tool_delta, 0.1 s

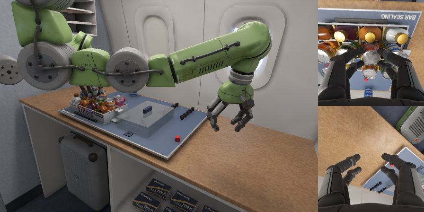R 226 263 519, -1 98 17, -100 0 -5, 50, tips 18 -33 147, 18 33 146, -18 33 146, -18 -33 147. L -324 319 893, 5 100 7, -85 1 53, 31, tips 19 23 146, 18 -24 146, -18 -25 146, -18 25 146. Base. Camera 435, 2 38 93, 100 -5 0

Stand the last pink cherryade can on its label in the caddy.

R500500500500500500501i500501500m500500500r500500500 L500499500500500500486t500496499i500506499m500506499r500493499 B500500500
